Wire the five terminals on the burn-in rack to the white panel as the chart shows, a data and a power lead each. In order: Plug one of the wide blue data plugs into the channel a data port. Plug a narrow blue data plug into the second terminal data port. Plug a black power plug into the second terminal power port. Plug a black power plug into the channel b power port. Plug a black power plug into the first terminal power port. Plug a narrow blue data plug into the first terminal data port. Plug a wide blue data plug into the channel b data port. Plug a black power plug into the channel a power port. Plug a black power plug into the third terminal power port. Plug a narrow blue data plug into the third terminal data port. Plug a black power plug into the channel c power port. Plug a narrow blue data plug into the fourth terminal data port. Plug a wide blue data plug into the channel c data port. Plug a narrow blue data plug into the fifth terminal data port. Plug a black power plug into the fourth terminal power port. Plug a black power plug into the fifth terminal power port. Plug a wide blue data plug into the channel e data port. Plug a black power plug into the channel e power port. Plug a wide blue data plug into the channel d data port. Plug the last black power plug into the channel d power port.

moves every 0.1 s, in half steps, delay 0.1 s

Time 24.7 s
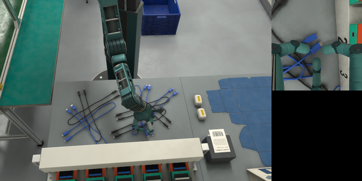C559 R524766352521585452442471424025t500477636i517510637m483510637e483696428

R496506501503498496500t500501500
R498506500503498496500t500501499i496498498m504498498
R500512500t500502500i499500500m501500500
R500520500t500502499i497498498m503498498
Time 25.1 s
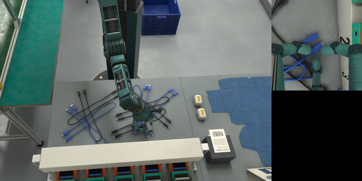C559 R523768352524585453442474423020t500479636i515509636m485509636e483695426

R500520500t500502501i502501501m499501501
R498516500
Ri502501501m498501501
hold
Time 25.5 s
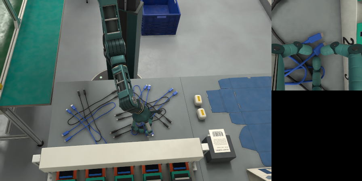C559 R523770352524585453442474423020t500480637i516509636m485509636e483693425

Rm497501501
Rt500501500
Rt500502499m498501501
Rt500506500i496498500m503498501
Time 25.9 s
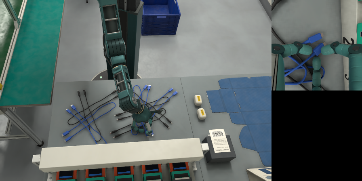C559 R523770352524585453443474422020t500481637i516509636m485509635e483693425

hold
Rt500500499i496498500
Rt500498499i496498500m504498500
Ri496498500m505497500
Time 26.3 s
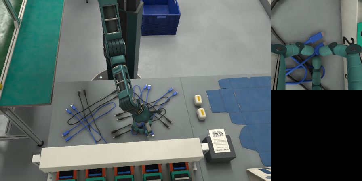C559 R523770352524585453442474423014t500483636i512507636m487508637e483694425

R502510502i496498500
Ri496497500m505497500
Ri496497500m500500499
Ri496497500
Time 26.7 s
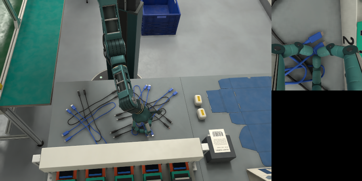C559 R523770352524585453442474423010t500482636i508505637m489506638e483694425

R503510505t500502500i499499499m503498498
Rt500504499i497498497m506496497
hold
Rm506496497
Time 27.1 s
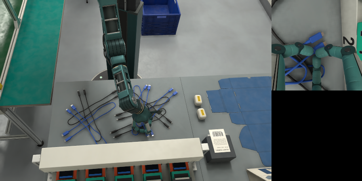C559 R523770352524585453442474423006t500484636i505503635m490506636e483694425

Rt500503499i497499498m506496497
Rt500504498i497498498m507496496
Rt500504498i496498497m507496496
R500508500t500504498i495497497m508495495
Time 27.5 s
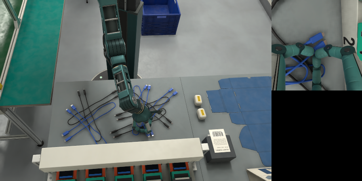C559 R523770352524585453442474423004t500485635i505503635m491505636e483694425

Rt500505498i494497496
R500500502t500505497m509495494
R499492504t500506497i493496495m510494494
R501480508t500506497i492495494m511494493
